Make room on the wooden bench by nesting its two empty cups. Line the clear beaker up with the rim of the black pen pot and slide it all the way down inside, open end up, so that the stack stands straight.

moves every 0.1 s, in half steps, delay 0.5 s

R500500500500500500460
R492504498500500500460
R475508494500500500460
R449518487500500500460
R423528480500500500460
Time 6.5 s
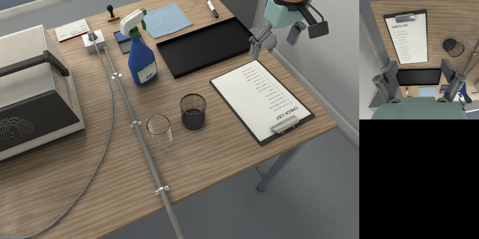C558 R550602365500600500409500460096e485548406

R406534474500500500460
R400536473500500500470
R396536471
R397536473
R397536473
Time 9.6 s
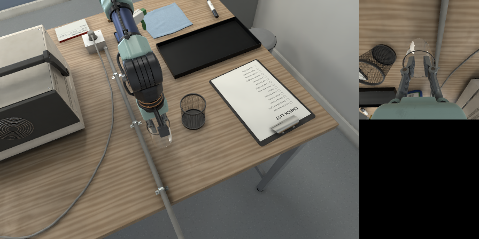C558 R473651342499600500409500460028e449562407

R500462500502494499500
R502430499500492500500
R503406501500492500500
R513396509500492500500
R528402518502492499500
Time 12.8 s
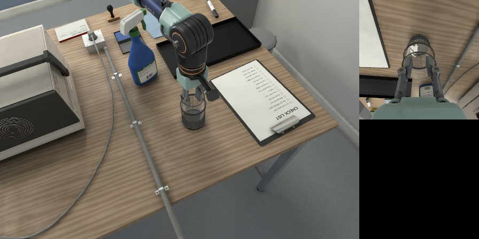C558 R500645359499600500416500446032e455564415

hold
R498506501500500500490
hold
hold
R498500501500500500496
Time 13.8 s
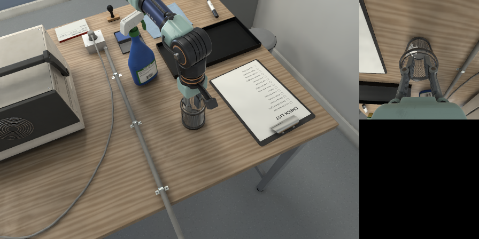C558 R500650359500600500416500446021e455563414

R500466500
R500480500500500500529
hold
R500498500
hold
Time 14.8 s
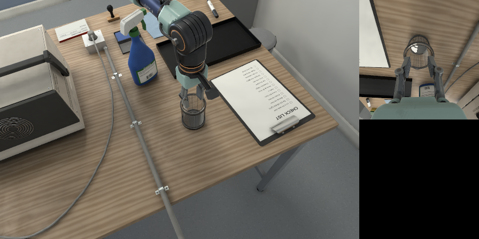C558 R500640359500600499416500446051e453565417

R498524504
R496526505
R495532508
R494530509
hold
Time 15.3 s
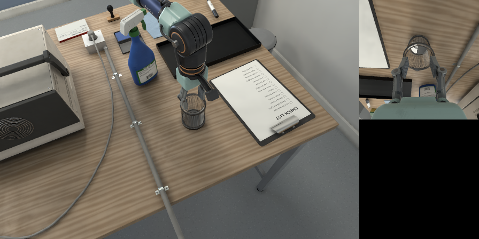C558 R500642359500600500416500446050e453564416

hold
hold
R496514505
R498498501503500501540
R500466500503500501540
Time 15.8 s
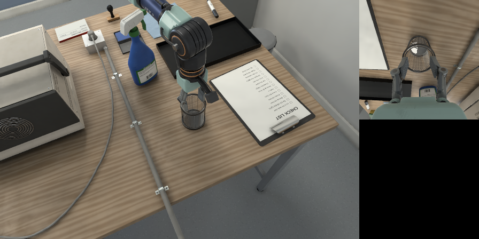C558 R500644359500600499416500446052e453564416

R500432500500500500540
R502410499500500500535
R500414500
R500434500
R498460501
R500480500
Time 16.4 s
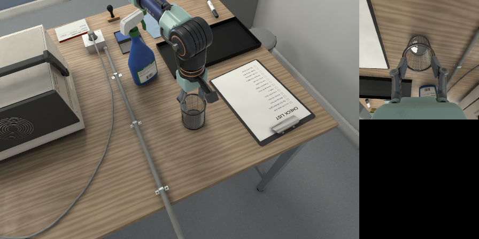C558 R500639359500600500416500446067e453565417

R500492500
hold
hold
R500500500
hold
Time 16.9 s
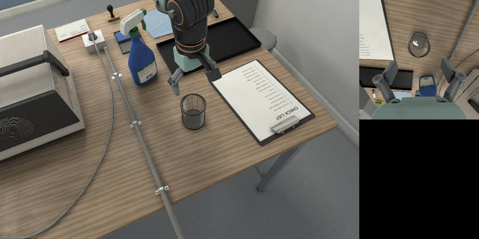C558 R500623359500600500416500446096e452565418

hold
hold
hold
hold
hold
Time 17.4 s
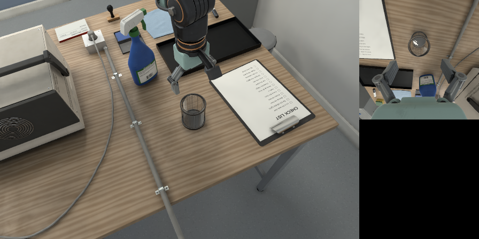C558 R500622359500600500416500446096e452565418

hold
hold
hold
hold
hold
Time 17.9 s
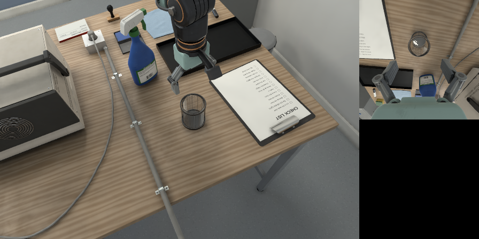C558 R500622359500600500416500446096e452565418

done
